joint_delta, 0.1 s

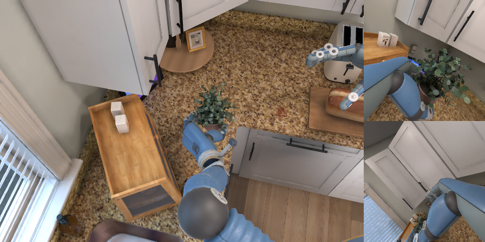R joints 127 71 60 132 24 11 -27, 591 -103 612, 9 96 -25, 99 -5 15, 154, tips 26 -17 196, 37 167 199, 7 168 200, -22 168 194. L joints 127 26 14 114 -15 42 43, 793 201 300, 45 -70 -55, -84 -54 -1, 71, tips 26 -23 198, 42 -121 200, 11 -119 199, -19 -69 90. Torso joints 487. Camera 194 585 1542, 46 -20 -87, -47 -88 -5

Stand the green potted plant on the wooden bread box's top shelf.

R501499499500501501500500 L567572454533461467495485t502484498i500508499m500509498r500500500
